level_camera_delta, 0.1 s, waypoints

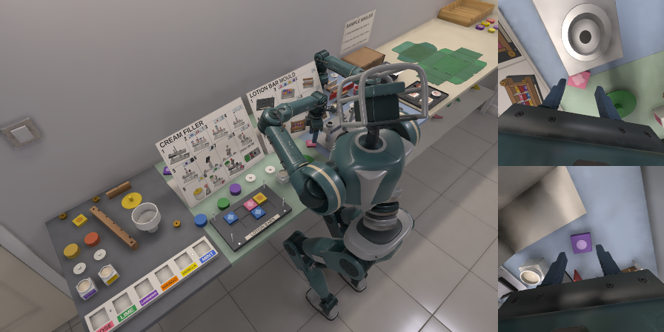R 332 993 1461, -1 100 0, -39 -1 92, 55. L 260 992 1099, -1 100 0, 7 0 -100, 55. Base. Camera 1056, -3 73 68, 100 5 0

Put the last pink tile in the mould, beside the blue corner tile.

R495520500501500500500 L500499500 B500500500
